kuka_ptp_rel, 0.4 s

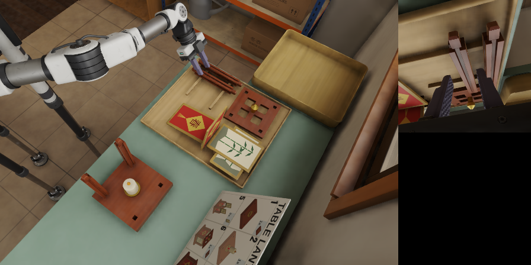R joints -55 100 -114 60 -104 80 -79, 452 688 67, 55 16 -82, -29 96 -1, 36. Torso joints 641. Base. Camera 960 225 875, -33 31 -89, 62 78 4

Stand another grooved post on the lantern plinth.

PTP_REL {A1 0.76, A2 -1.32, A3 -0.46, A4 -0.42, A5 -1.02, A6 -2.55, A7 -0.02}
